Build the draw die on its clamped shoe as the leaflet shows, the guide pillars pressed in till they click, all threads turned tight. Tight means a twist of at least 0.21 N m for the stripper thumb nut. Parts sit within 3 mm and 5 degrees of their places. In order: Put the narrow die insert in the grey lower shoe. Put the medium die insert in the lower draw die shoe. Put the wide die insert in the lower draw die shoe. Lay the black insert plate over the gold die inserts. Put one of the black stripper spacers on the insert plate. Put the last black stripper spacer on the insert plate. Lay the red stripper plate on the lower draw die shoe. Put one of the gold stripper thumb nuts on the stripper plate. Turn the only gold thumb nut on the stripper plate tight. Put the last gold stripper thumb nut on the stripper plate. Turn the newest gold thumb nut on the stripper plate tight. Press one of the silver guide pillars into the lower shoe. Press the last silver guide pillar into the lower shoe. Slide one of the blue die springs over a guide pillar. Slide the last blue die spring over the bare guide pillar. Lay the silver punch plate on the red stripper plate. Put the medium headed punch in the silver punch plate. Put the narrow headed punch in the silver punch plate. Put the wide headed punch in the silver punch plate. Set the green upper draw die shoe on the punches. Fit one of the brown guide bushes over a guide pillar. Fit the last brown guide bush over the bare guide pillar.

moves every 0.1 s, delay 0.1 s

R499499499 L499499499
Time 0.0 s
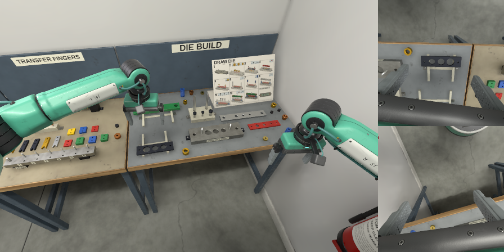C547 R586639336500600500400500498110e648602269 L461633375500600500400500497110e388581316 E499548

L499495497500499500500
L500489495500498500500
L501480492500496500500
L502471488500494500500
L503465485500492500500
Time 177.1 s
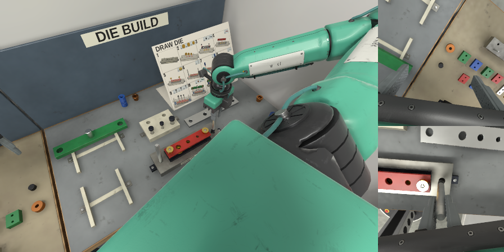C552 R527639367501600500568500574015e612549351 L378611301500600500444500417110e359571210 E453553

R500499499
R501500500
R501502501
R501503500
R500503499
R500503499
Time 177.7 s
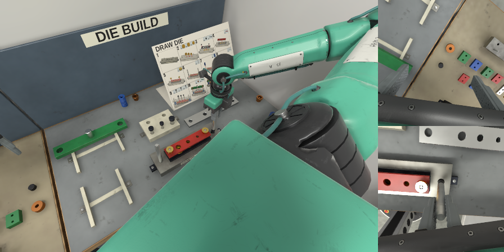C552 R527640368501600500568500574015e611549352 L378611301500600500444500417110e359571210 E453553

R500504499
R500504498
R500503498
R500503498500499501500
R500504498
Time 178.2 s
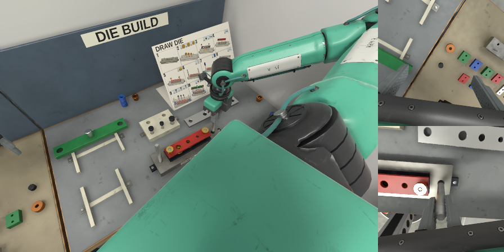C552 R527643368501600500568499574015e611550352 L378611301500600500444500417110e359571210 E453553

R500504498
R500504498
R500504499
R500503499
R500503498
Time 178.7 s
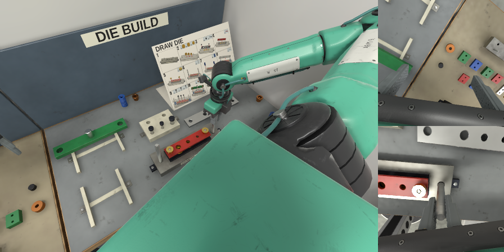C552 R528646368500600500567500574015e610551353 L378611301500600500444500417110e359571210 E453553

R500505498
R500507498
R500509499
R500511499
R500511498
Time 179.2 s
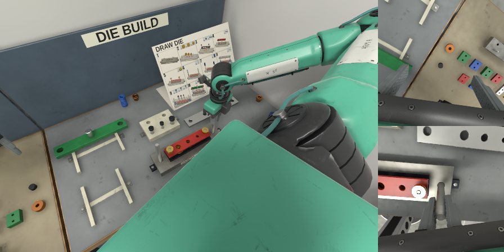C552 R527647369500600501567499574015e610552354 L378611301500600500444500417110e359571211 E453553

hold
hold
hold
R500507498499500500500
R500503498
R500500498
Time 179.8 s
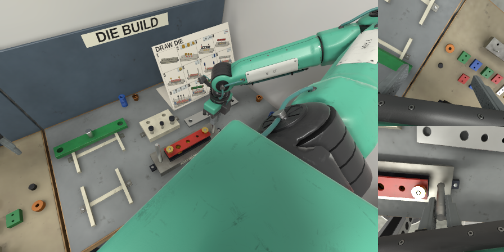C552 R527647369500600501567499574015e610552354 L378611301500600500444500417110e359571211 E453553

R500498498
R500497498
hold
hold
R500499498500500500510
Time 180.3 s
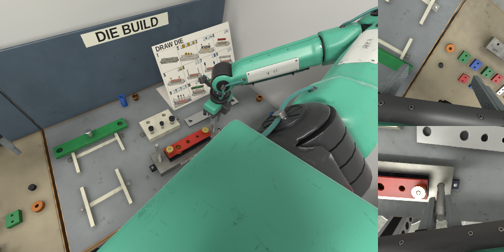C552 R527647368500600501567500574015e610551353 L378611300500600500444500417110e359571210 E453553

hold
R500492498
R500484499
R501476499
R501472499e507496493
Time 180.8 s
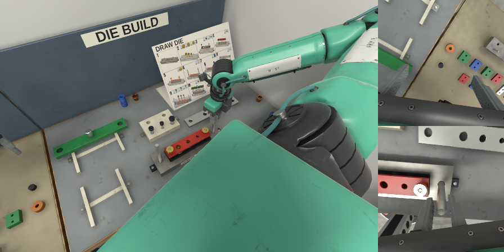C552 R527641368500600501567500574025e612549352 L378611301500600500444500417110e359571210 E453553

R501472498e506498493
R502476499500500500523e503494495
R511486502e506488492
R521495505
R534502508
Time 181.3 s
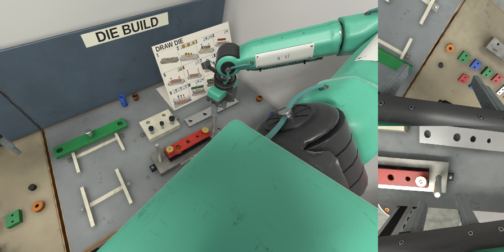C552 R532631369500600501567500574048e616543346 L378611301500600500444500417110e359571210 E453553

R544506510
R548508511500500500500
R549510511
R549512512
R549512513e505487485
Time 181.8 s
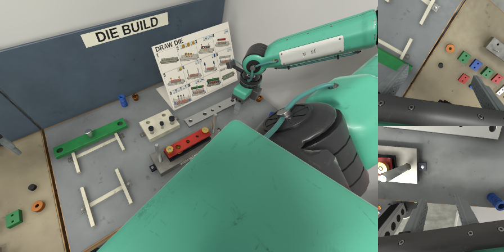C552 R557637376500600500567500574048e621529334 L378611301500600500444500417110e359571210 E453553

R549512512e505493487
R549513512
R549514512
R548515512499500499500
R544516510
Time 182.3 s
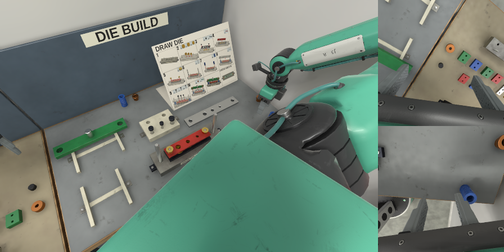C552 R583644383500600500567500574048e623526329 L378611301500600500444500417110e359571210 E453553

R538516509
R527513506
R515510503
R506505500
hold
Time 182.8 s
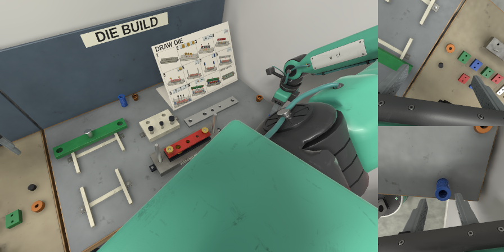C552 R595651387500600499567500574048e623528330 L378611301500600500444500417110e358571210 E453553

hold
R500505499501500500500e501506502
R501512500
R501517500501500501500
R500518499
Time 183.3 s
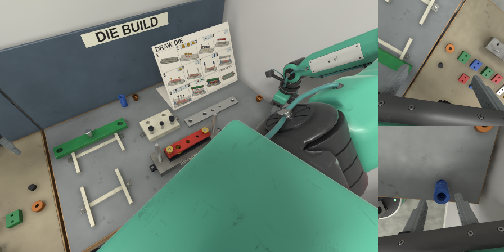C552 R596656387500600500567500574048e623531332 L378611301500600500444500417110e359571210 E453553

R500515498
R500510498
R500504498
hold
R500499499
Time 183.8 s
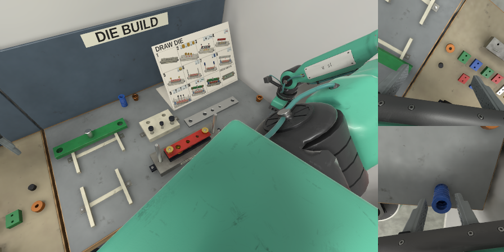C552 R596661387500600500567500574048e622533335 L378611301500600500444500417110e359571210 E453553

R500499499500500500460
R500499499500500500460
R500499499500500500460
R500499499500500500490
R499498498500500500490
R498492498500500500490
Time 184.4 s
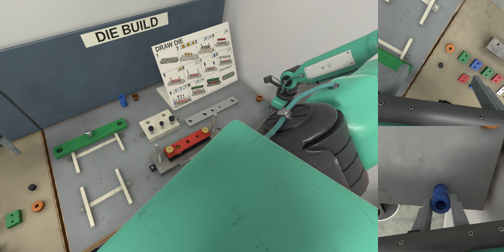C552 R596661387500600500567500574030e622533335 L378611301500600500444500417110e359571210 E453553

R496486498500499500500
R487481495501496500500
R477477492501493500500
R466473489500489500500
R458471487500486500500e502495494
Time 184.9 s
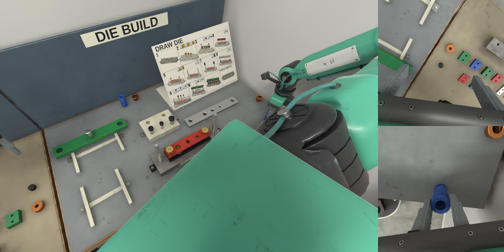C552 R588653385500600501561499579030e622528332 L378611301500600500444500417110e358571210 E453553

R454471486500485500500
R453471486500484501500
R453471486500483501500
R452472486500482501500
R451473485500482500500
